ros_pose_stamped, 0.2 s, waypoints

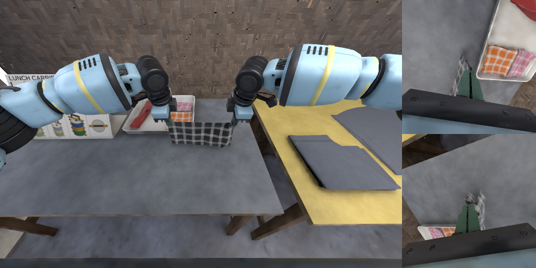R 598 -131 962, 25 1 -97, -97 0 -25, 1. L 599 127 963, 25 0 -97, 97 1 25, 2. Base. Head 0 46. Camera 197 0 1306, 70 0 -72, 0 -100 0
right_pose: {position: {x: 0.5983, y: -0.1310, z: 0.9621}, orientation: {x: -0.703, y: 0.700, z: -0.087, w: 0.090}}
right_gripper: {position: 0.0013}
left_pose: {position: {x: 0.5992, y: 0.1267, z: 0.9628}, orientation: {x: 0.698, y: 0.706, z: 0.086, w: 0.090}}
left_gripper: {position: 0.0019}
base: {forward: 0.0000, left: 0.0000, turn_left: 0.000}
head: {pan: 0.001, tilt: 0.799}

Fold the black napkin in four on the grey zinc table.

right_pose: {position: {x: 0.6234, y: -0.1319, z: 0.9632}, orientation: {x: -0.703, y: 0.700, z: -0.084, w: 0.087}}
right_gripper: {position: 0.0000}
left_pose: {position: {x: 0.6242, y: 0.1267, z: 0.9638}, orientation: {x: 0.699, y: 0.705, z: 0.085, w: 0.089}}
left_gripper: {position: 0.0000}
base: {forward: 0.0002, left: 0.0000, turn_left: 0.000}
